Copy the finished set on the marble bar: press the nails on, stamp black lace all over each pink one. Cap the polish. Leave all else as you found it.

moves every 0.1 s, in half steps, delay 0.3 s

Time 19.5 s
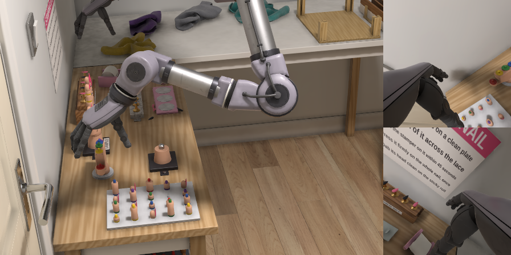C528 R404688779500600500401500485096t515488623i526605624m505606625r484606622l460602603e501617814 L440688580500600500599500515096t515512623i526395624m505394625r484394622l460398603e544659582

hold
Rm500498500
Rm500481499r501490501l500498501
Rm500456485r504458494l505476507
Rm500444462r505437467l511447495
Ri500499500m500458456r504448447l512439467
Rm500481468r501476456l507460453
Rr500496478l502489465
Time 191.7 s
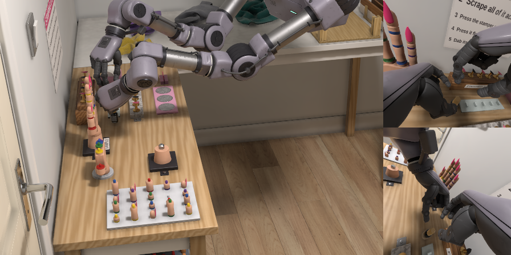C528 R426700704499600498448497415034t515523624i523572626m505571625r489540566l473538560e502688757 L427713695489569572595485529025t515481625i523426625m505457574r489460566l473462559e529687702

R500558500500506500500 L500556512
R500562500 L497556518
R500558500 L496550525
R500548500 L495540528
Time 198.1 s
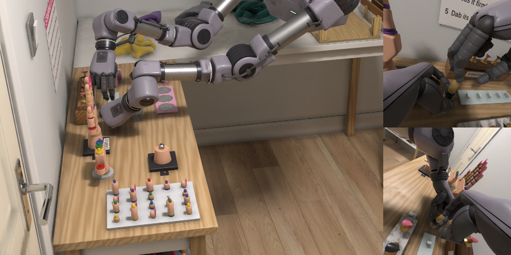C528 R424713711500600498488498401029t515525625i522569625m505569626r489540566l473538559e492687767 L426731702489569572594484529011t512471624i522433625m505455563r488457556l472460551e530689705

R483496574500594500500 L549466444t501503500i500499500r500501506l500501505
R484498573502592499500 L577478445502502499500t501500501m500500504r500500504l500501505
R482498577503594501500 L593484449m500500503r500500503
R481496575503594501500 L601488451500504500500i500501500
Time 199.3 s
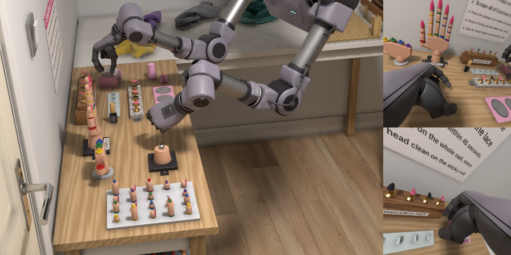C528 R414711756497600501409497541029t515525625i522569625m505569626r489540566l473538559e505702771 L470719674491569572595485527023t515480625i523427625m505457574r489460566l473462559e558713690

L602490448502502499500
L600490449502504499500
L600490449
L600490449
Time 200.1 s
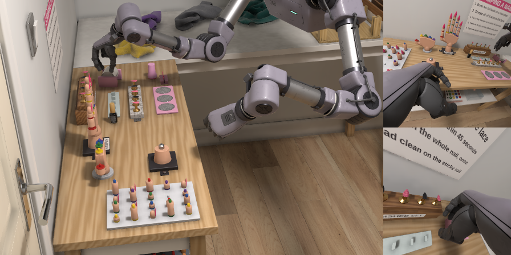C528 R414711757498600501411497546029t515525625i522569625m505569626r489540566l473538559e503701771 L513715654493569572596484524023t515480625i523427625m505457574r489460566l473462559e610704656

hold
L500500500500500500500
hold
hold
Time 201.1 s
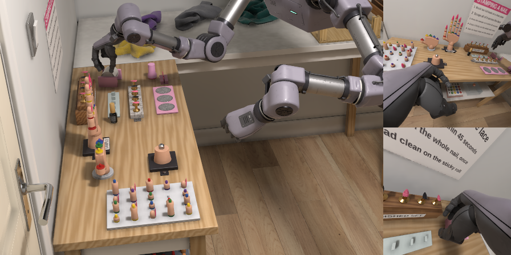C528 R413711757498600501411497546029t515525625i522569625m505569626r489540566l473538559e504701771 L523714649494569572596484523023t515480625i523427625m505457574r489460566l473462559e627687646

R500448500e499454498 L500448500e501452497
R500446500e496452498 L500448500e501450497
R500452500e499456498 L500452500e501454497
R500458500e500458500 L500458500e500458500
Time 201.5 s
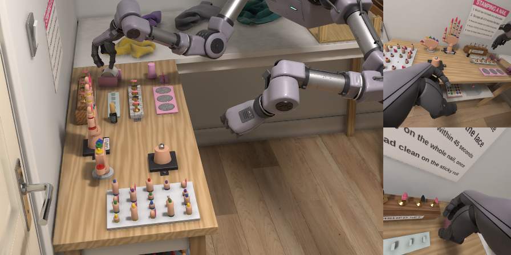C528 R414706757498600501411497546029t515525625i522569625m505569626r489540566l473538559e503697771 L523709649494569572596484523023t515480625i523427625m505457574r489460566l473462559e627682646

R500460500e500458500 L500458500e500458500
R500460500e500458500 L500460500e498458501
R500466500e503460501 L500466500e499464503
R500478500e504468502 L500478500e499474505
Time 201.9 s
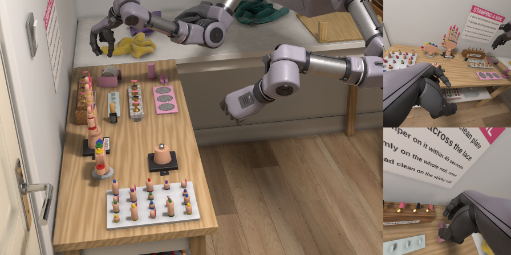C528 R414696757498600501411497546029t515525625i522569625m505569626r489540566l473538559e503687771 L523699649494569572596484523023t515480625i523427625m505457574r489460566l473462559e627672646

hold
hold
hold
hold
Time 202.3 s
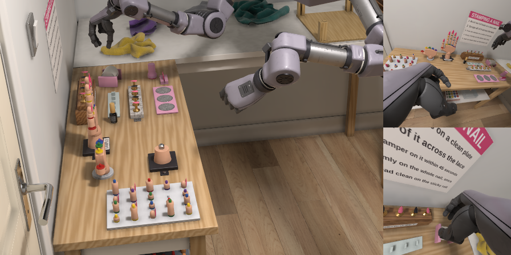C528 R414689757498600501411497546029t515525625i522569625m505569626r489540566l473538559e503679771 L523691649494569572596485523023t515480625i523427625m505457574r489460566l473462559e627665646

hold
R500498500 B501502499
B502508497
B504516493
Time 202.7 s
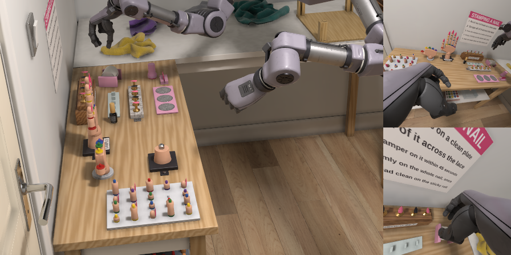C528 R414689757498600501411497546029t515525625i522569625m505569626r489540566l473538559e504679771 L523691649494569572596485523023t515480625i523427625m505457574r489460566l473462559e627665646

B507525489
B510534485
B512542482
B513549479
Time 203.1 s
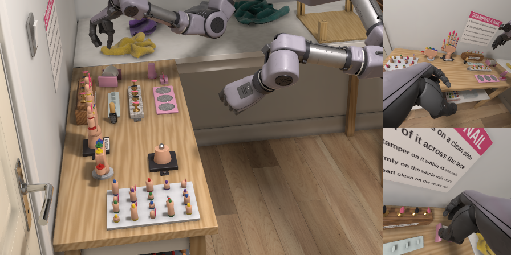C528 R414689755498600501412497547029t515525625i522569625m505569626r489540566l473538559e504679769 L522692646495569572596484521023t515480625i523427625m505457574r489460566l473462559e626665643

B515555476
B517560473
B519564472
B520567471
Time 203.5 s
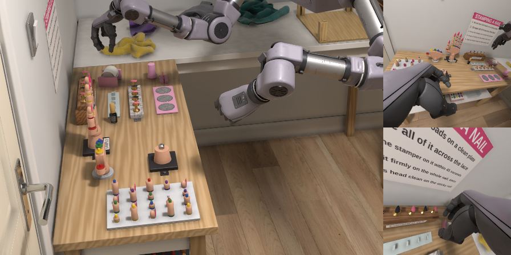C528 R418689745498600501415497552029t515525625i522569625m505569626r489540566l473538559e508679756 L519691630499569573597484516023t515480625i523427625m505457574r489460566l473462559e623665624

B520569470
B520567470
B520566470
B519565471
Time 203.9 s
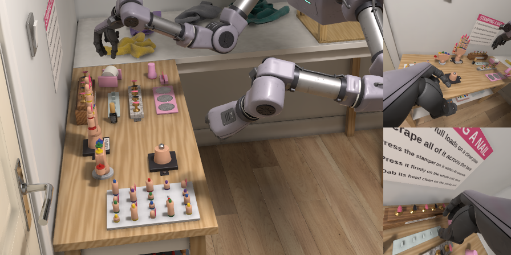C528 R422689731498600502419497559029t515525625i522569625m505569626r489540566l473538559e512679734 L513691608505569572598484508023t515480625i523427625m505457574r489460566l473462559e616665594

B518563472
B517559474
B515553477
B513546480
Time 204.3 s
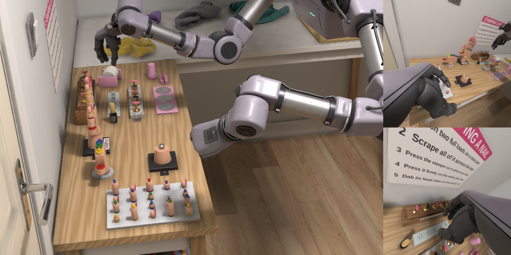C528 R424689717498600502425497566029t515525625i522569625m505569626r489540566l473538559e515679712 L505691586512569572599484499023t515480625i523427625m505457574r489460566l473462559e606665563

B511537484
B508530487
B506521490
B503512494
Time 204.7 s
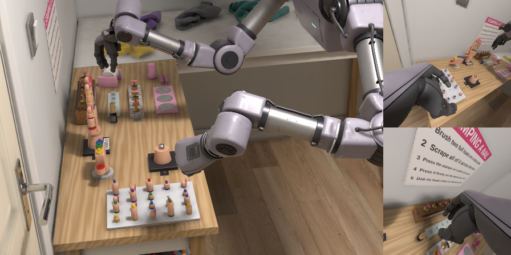C528 R426689705498600502429497570029t515525625i522569625m505569626r489540566l473538559e516679693 L497691569516569571598484493023t515480625i523427625m505457574r489460566l473462559e596665538

hold
hold
hold
hold
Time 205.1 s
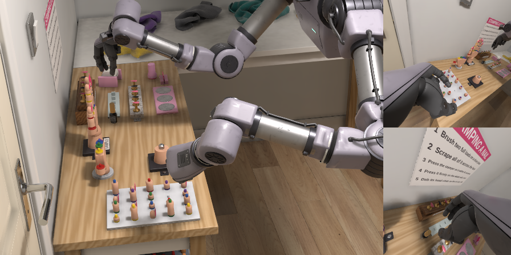C528 R426689701498600502431497572029t515525625i522569625m505569626r489540566l473538559e516679686 L494691564518569570598484490023t515480625i523427625m505457574r489460566l473462559e591665528

hold
R499520503
R499546505
R499578505
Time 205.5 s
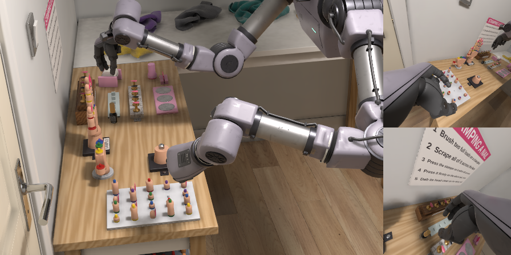C528 R426689701498600502431497572029t515525625i522569625m505569626r489540566l473538559e516679686 L494691564518569570598484490023t515480625i523427625m505457574r489460566l473462559e592665528

R497594506
R500586507500502500500
R500560507
R498528504
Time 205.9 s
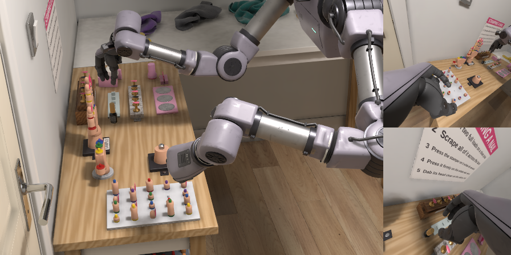C528 R425700702499600502431498572029t515525625i522569625m505569626r489540566l473538559e518682687 L494691564518569570598484490023t515480625i523427625m505457574r489460566l473462559e592665528

hold
hold
hold
hold
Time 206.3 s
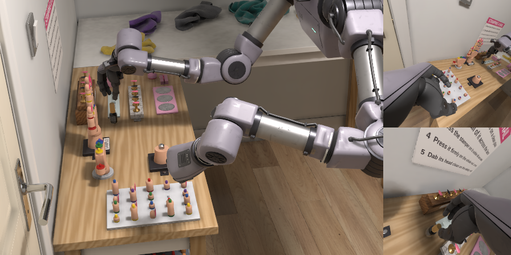C528 R425711703499600502432497573029t515525625i522569625m505569626r489540566l473538559e521685689 L494691564518569570598484490023t515480625i523427625m505457574r489460566l473462559e592665528

R498518497500508500500
R497536495500516500500
R500546496500514500500
R501542497
R500528500
hold
